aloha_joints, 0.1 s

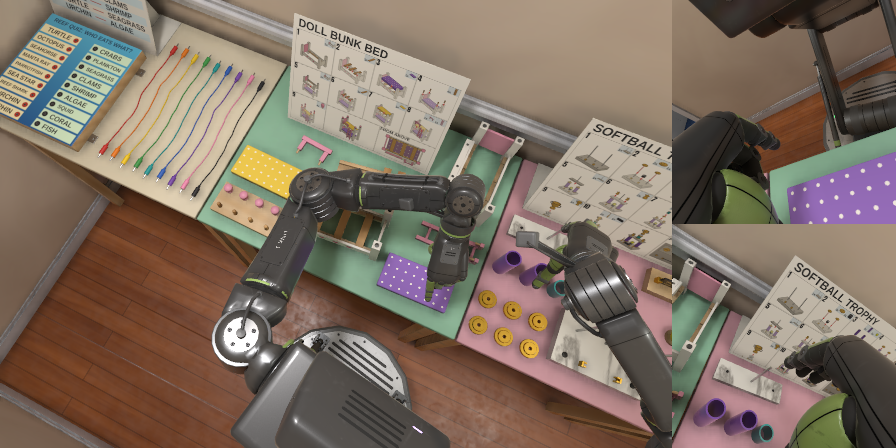R joints 114 38 -76 104 -99 98 -115, 477 -131 1090, 0 0 -100, 100 0 0, 96, tips 15 -12 123, 21 106 124, 4 106 125, -13 107 122, -28 104 102. L joints 78 18 -67 87 115 -103 -78, 382 16 898, 1 -1 -100, 89 45 0, 68, tips 15 10 124, 15 -103 125, 7 -44 74, -10 -40 66, -21 -39 60. Torso joints 305. Base. Camera 108 64 1829, 24 19 -95, 59 -80 -1
[1.367, 0.312, -1.176, 1.521, 2.013, -1.791, -1.366, 0.71, 0.015, 0.010, 0.124, 0.015, -0.103, 0.125, 0.007, -0.044, 0.074, -0.010, -0.040, 0.066, -0.021, -0.039, 0.060, 1.982, 0.661, -1.332, 1.822, -1.728, 1.707, -2.014, 1.00, 0.015, -0.012, 0.123, 0.021, 0.106, 0.124, 0.004, 0.106, 0.125, -0.013, 0.107, 0.122, -0.028, 0.104, 0.102, 0.305, 0.000, 0.000, 0.000]

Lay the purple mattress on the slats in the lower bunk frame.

[1.365, 0.236, -1.301, 1.440, 1.992, -1.794, -1.561, 0.71, 0.015, 0.010, 0.124, 0.015, -0.103, 0.125, 0.007, -0.044, 0.074, -0.010, -0.041, 0.065, -0.021, -0.039, 0.060, 1.981, 0.662, -1.332, 1.823, -1.729, 1.705, -2.013, 1.00, 0.015, -0.012, 0.123, 0.021, 0.106, 0.124, 0.004, 0.106, 0.125, -0.013, 0.107, 0.122, -0.028, 0.104, 0.102, 0.305, 0.000, 0.000, 0.000]
